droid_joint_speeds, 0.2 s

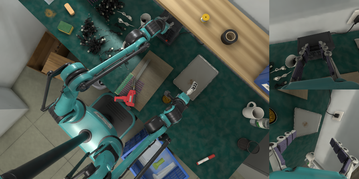R joints 10 7 125 11 43 75, 627 -250 206, 74 0 -67, 67 0 74, 116. L joints -7 40 107 -10 44 -166, 854 113 210, 72 4 -69, 6 -100 1, 34. Torso joints 20. Camera 341 -92 1099, 8 7 -99, 70 -72 0

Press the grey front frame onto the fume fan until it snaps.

[0.00, 0.00, 0.00, 0.00, 0.00, 0.00, 0.00, 0.00, 0.02, 0.08, 0.00, 0.00, 0.00, 1.00, 0.000]
